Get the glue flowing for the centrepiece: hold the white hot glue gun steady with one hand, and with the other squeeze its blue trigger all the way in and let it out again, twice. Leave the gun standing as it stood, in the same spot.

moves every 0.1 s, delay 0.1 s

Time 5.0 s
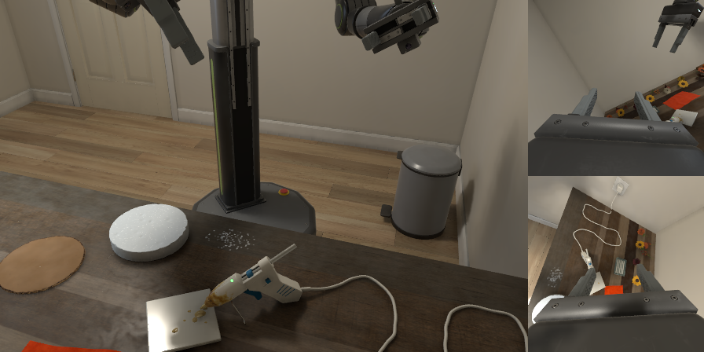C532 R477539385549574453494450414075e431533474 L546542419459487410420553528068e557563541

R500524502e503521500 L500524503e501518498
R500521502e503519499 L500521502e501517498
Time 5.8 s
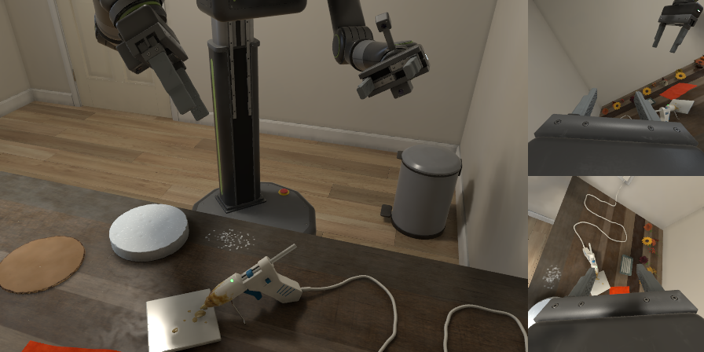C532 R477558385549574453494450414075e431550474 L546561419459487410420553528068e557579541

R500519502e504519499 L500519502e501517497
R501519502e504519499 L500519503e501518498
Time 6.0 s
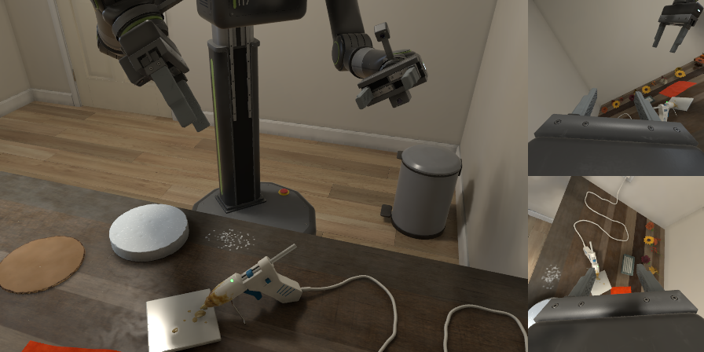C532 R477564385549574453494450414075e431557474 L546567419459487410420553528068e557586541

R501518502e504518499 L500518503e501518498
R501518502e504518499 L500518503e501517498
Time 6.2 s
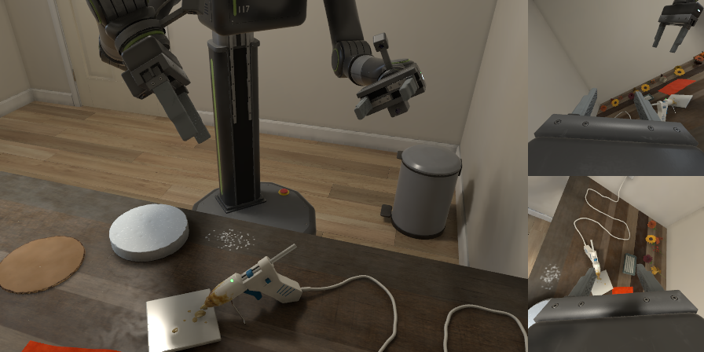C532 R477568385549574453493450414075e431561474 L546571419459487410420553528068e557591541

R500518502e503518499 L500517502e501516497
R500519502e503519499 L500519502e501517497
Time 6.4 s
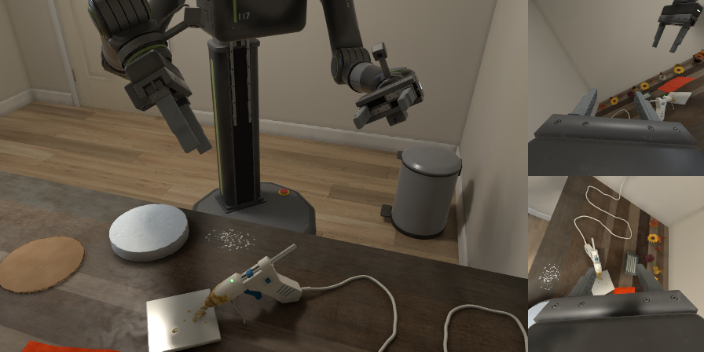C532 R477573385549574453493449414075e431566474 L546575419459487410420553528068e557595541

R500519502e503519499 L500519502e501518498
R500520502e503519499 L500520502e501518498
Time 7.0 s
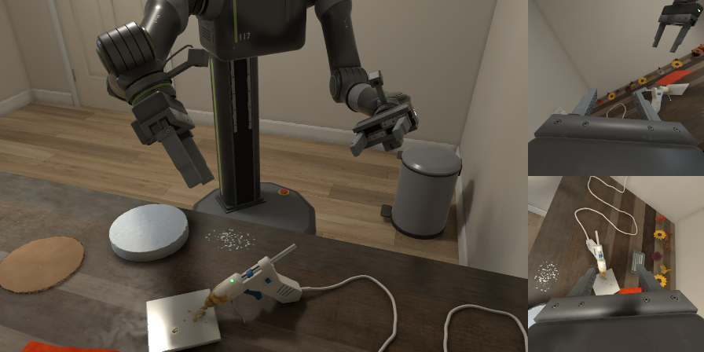C532 R477586385549574453494450414075e431579474 L546589419459487410420553528068e557608541

R500517502e503517499 L500516502e502516497
R500517502e503517499 L500517502e502516498
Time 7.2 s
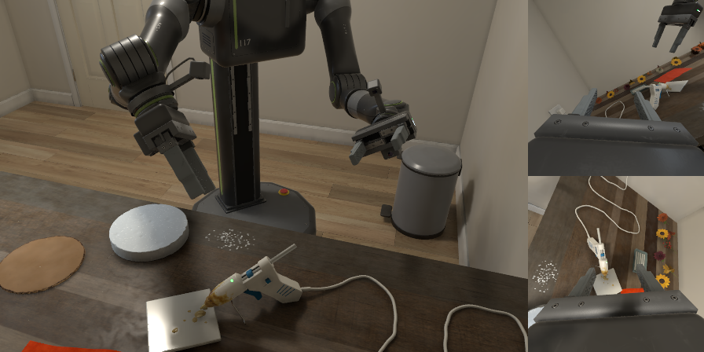C532 R477591385549574453494450414075e431583474 L546593419459487410420553528068e557613541

R500517502e503517499 L501518502e501517498
R500518502e503518499 L501519502e501518498
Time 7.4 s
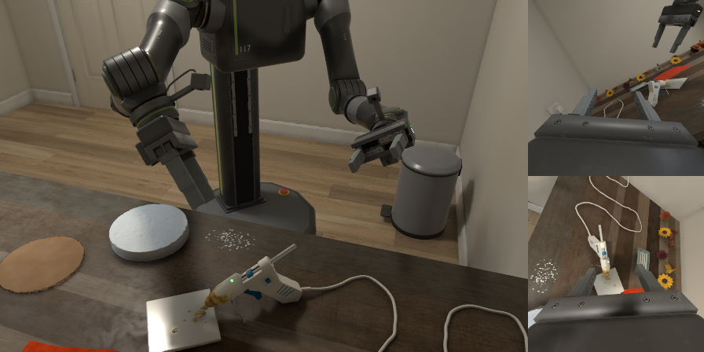C532 R477595385549574453494450414075e431588474 L546598419459487410420553528068e557617541

R500519501e503518499 L500519502e501518498
R501518501e503518499 L500518502e501518498
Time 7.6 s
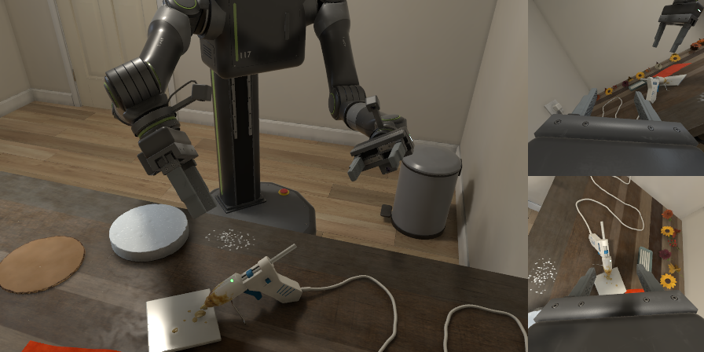C532 R477599385549574453494450414075e431592474 L546602419459487410420553528068e557621541

R501519502e503519499 L500518502e501518498
R500520502e503520499 L500519502e501518498
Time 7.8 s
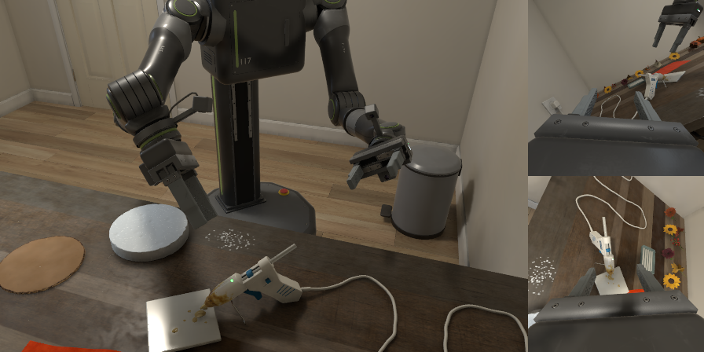C532 R477602385549574453493449414075e431594474 L546605419459487410420553528068e557624541

R500519502e503519499 L500518502e501518498
R500515502e503517498 L500515502e501518498
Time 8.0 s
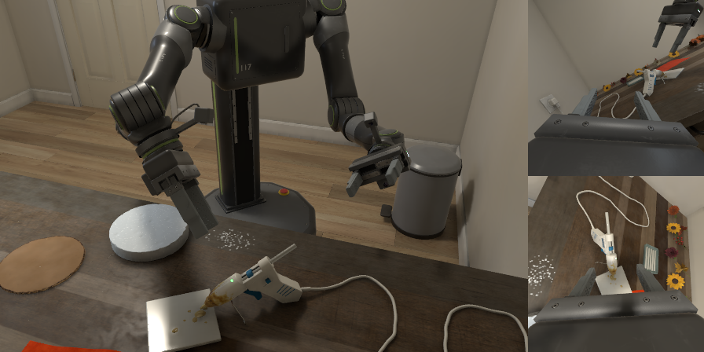C532 R477608385549574453494450414075e431601474 L546611419459487410420553528068e557630541

R500511502e504513498 L500511503e501515498
R501507502e503508498 L500507503e501509498
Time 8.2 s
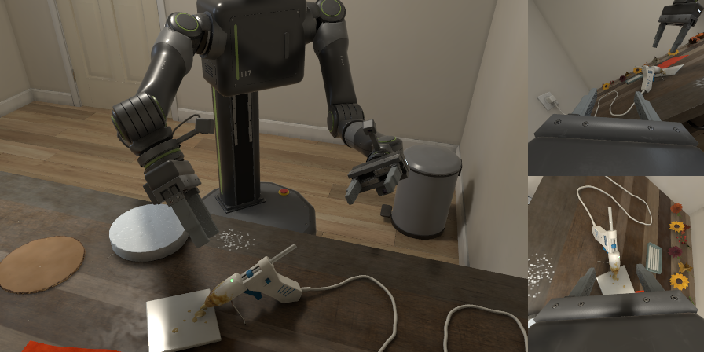C532 R477612385549574453494450414075e431605474 L546614419459487410420553528068e557635540

R501503502e503504499 L500504502e501503498
R500501502
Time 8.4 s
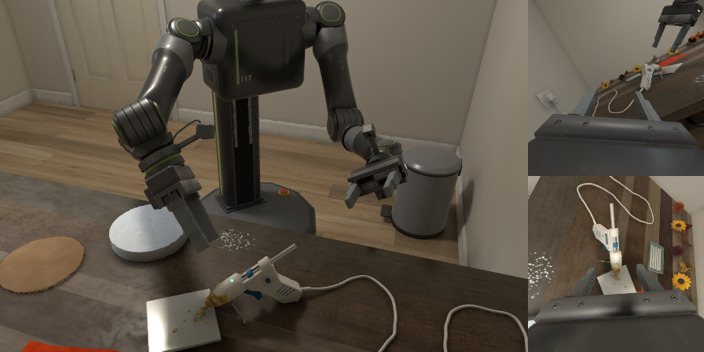C532 R477613385549574453494450414075e431606473 L546616419459487410420553528068e557636540

hold
hold
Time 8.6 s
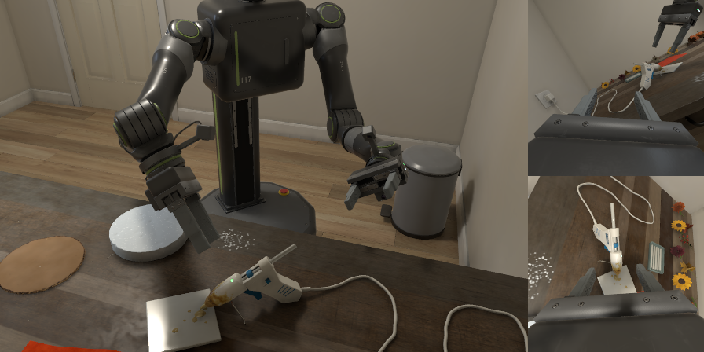C532 R477613385549574453494449414075e431606473 L546616419459487410420553528068e557636540

hold
R503503499500501500475
R506508496
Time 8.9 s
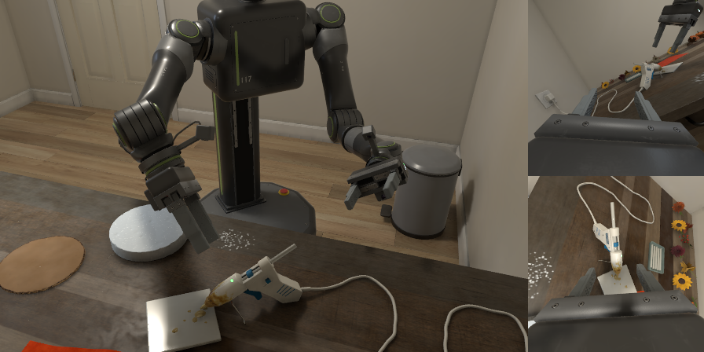C532 R477613385549574453494450414075e431606474 L546616419459487410420553528068e557636540

R510514492
R513518489500501499500
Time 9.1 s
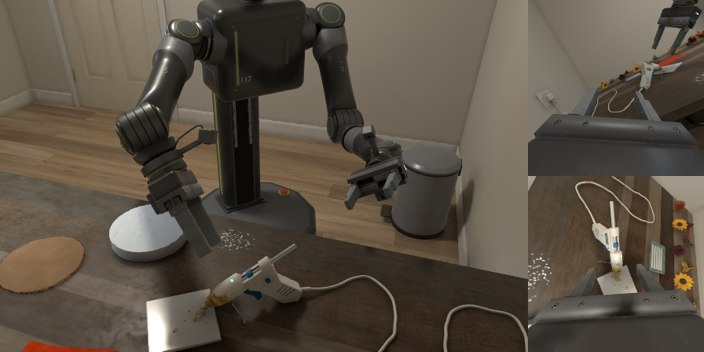C532 R478615384548574453493450414068e433606473 L546616419459487410420553528068e557636540

R515520487
R514520487
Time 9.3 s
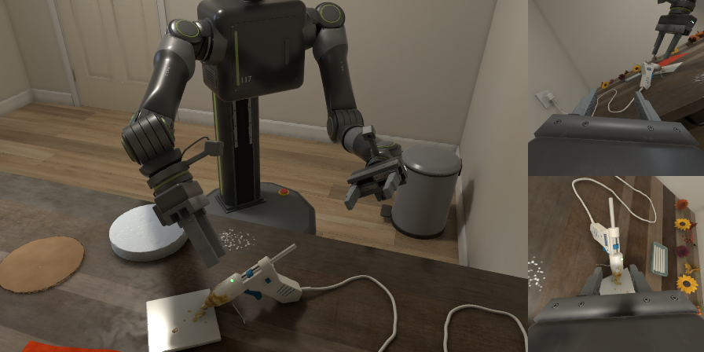C532 R482621380549574453492450414050e438605473 L546616419459487410420553528068e557636540

R512517490
R509513493
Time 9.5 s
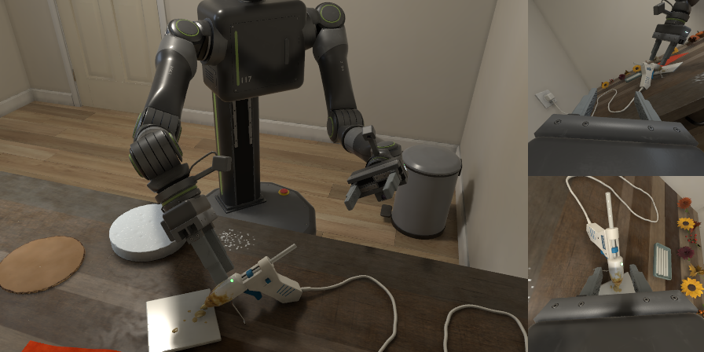C532 R485625377549574453492450414050e442604472 L546616419459487410420553528068e557636540

R506507496
R504504499
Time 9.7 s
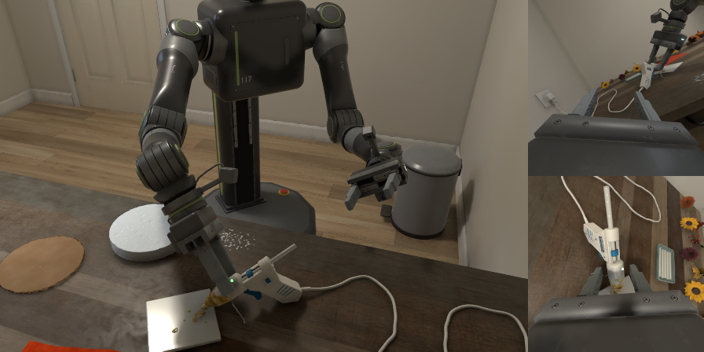C532 R486628375549574453492450414050e444602472 L546616419459487410420553528068e557636540

hold
hold
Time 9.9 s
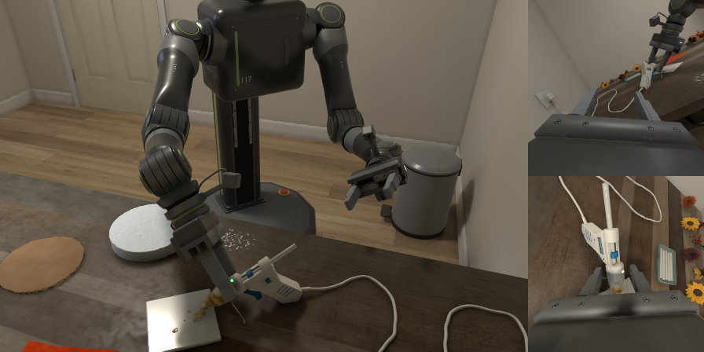C532 R487629374549574453492450414050e445602471 L546616419459487410420553528068e557636540

R500498502500501500460
R500498502500501500460
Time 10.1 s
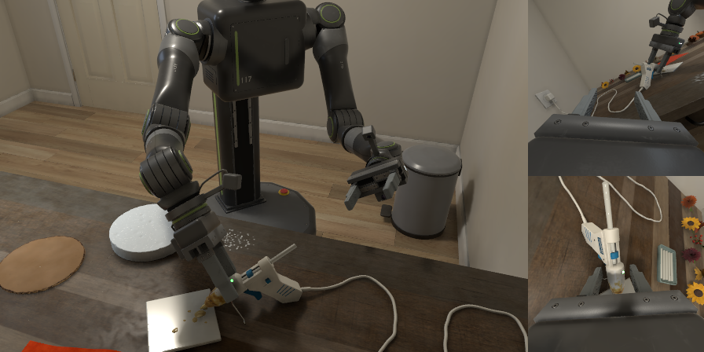C532 R487629374549574453492450414050e445602471 L546616419459487410420553528068e557636540

R500498502500500500460
hold
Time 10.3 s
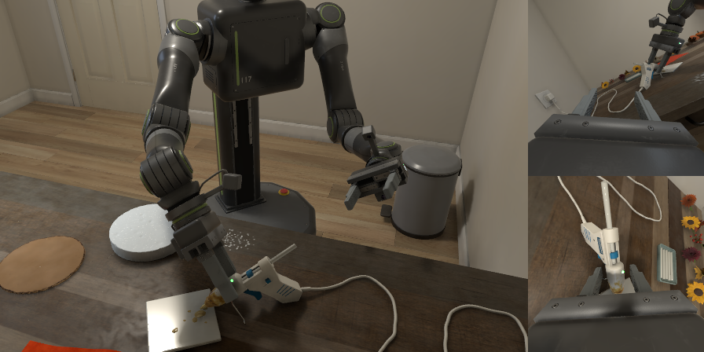C532 R487629374548574453491450414050e445602471 L546616419459487410420553528068e557636540

R500498503500500500460
R500499503
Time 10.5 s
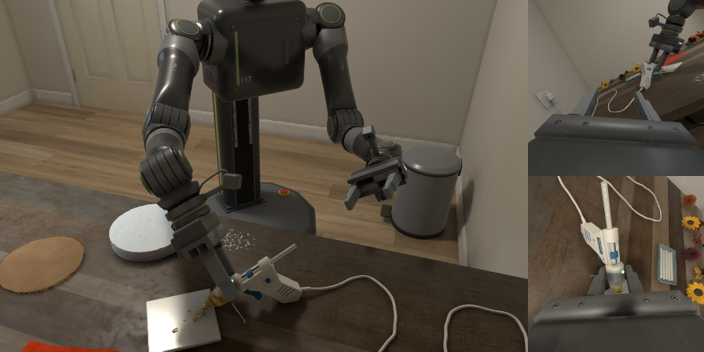C532 R487629374548574453491450414030e445602471 L546616419459487410420553528068e557636540

hold
hold
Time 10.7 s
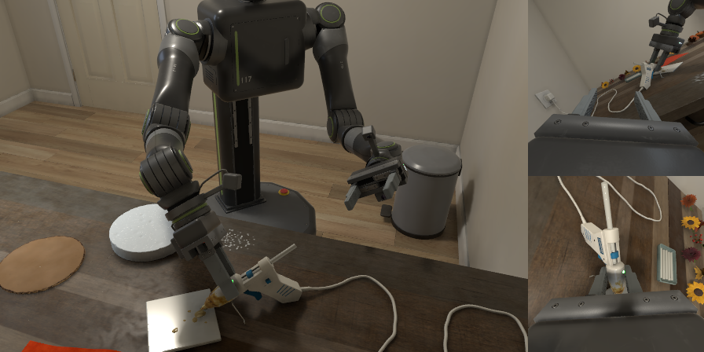C532 R487629374548574453491450414030e445602471 L546616419459487410420553528068e557636540

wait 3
R500496503
R501492503
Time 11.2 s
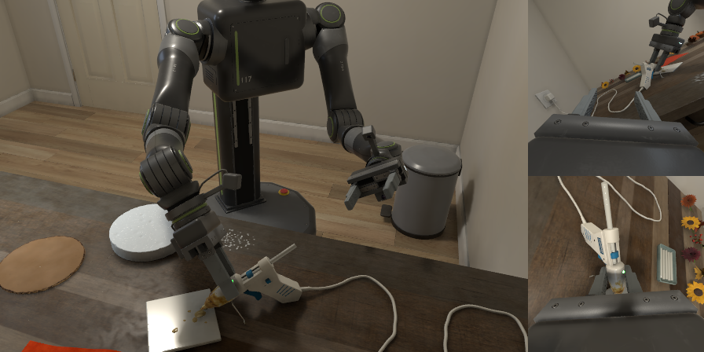C532 R487629374548574453491450414030e445602471 L546616419459487410420553528068e557636540

R506487506499502500500
R511485512500505500500
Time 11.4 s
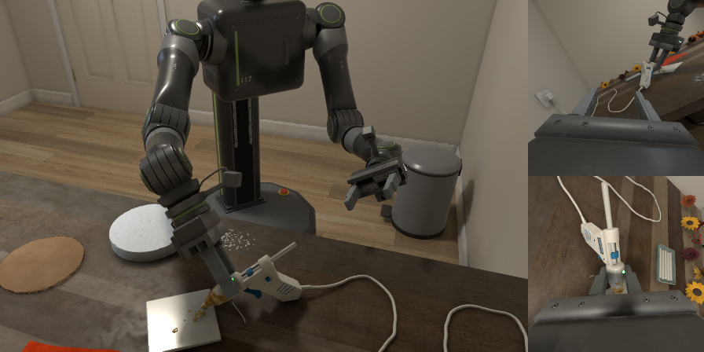C532 R487627374548574452491450414030e445602471 L546616419459487410420553528068e557636540

R519485519500508500500
R525485524500510499500
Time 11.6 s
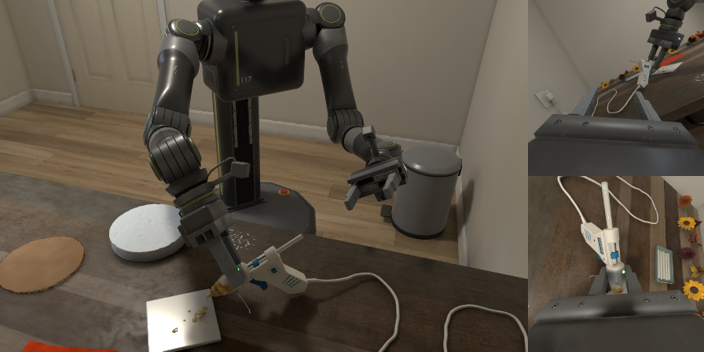C532 R491623378544574449485450415030e446607473 L546616419459487410420553528068e557636540

R532486528501512499500
R535488531501514499500
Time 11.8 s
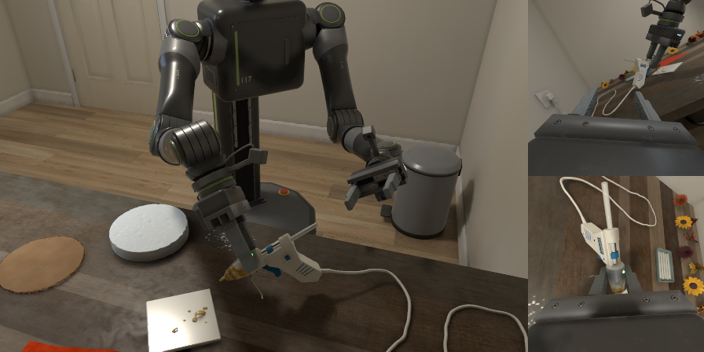C532 R498621384540574446477451416030e449612475 L546616419459487410420553528068e557636540

R536489532501515499500
R536488532501515499500
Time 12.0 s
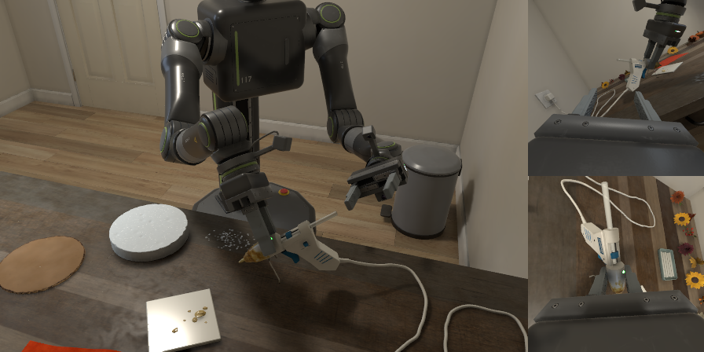C532 R506618391534574442467451419030e456616477 L546616419459487410420553528068e557636540

R536487532501515500500 L500498502
R536488532501515500500
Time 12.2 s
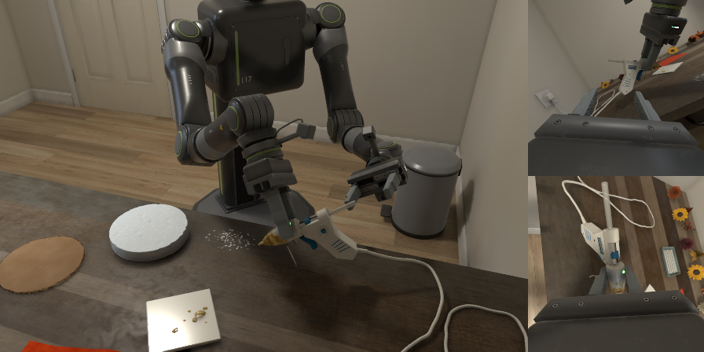C532 R512617396529574439460452422030e460617479 L546616419459487410420553528068e557636540

R532489529500513499500
R526491525500511499500
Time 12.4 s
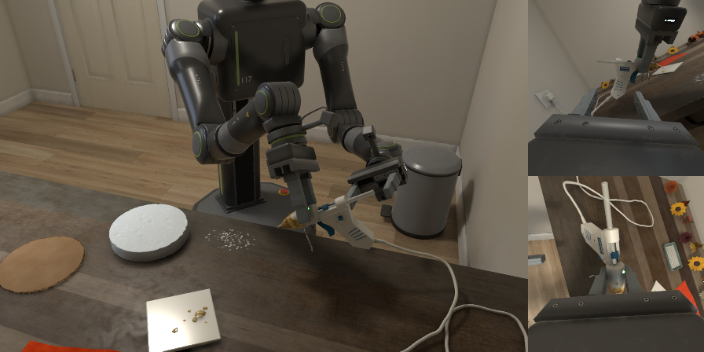C532 R521614404520574436450452428030e474618484 L546616419459487410420553528068e557636540

R518494518500508500500
R512495512500505500500
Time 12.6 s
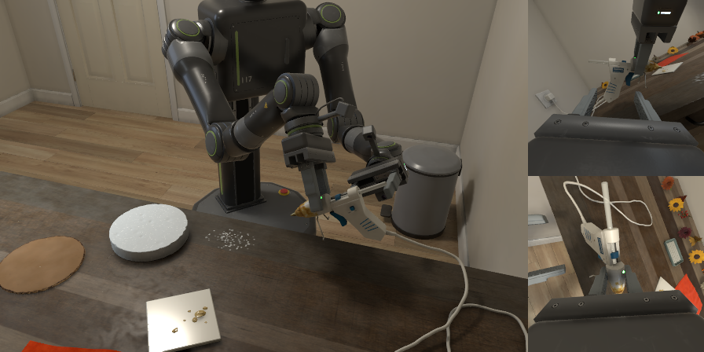C532 R526612408516574435445452432030e479618486 L546616419459487410420553528068e557636540

R506497506
hold
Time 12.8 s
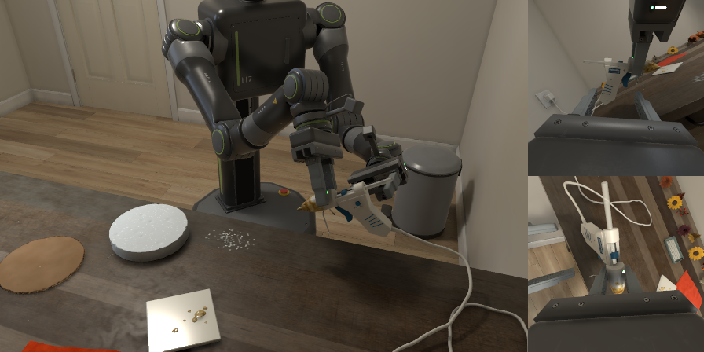C532 R527612409515574435443452433030e481618487 L546616419459487410420553528068e557636540

hold
hold
hold
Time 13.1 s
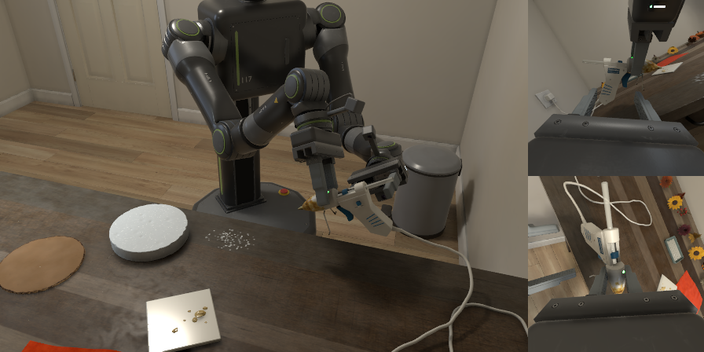C532 R527612409515574435443452433030e481618487 L546616419459487410420553528068e557636540

R499499500
hold
R500499501
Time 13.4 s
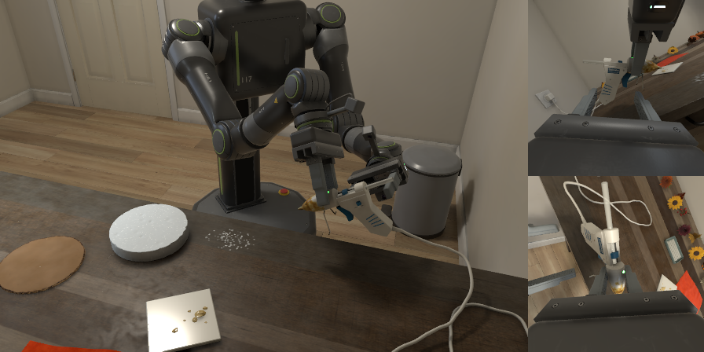C532 R527612409515574435443452433030e481618487 L546616419459487410420553528068e557636540

hold
hold
L498498499
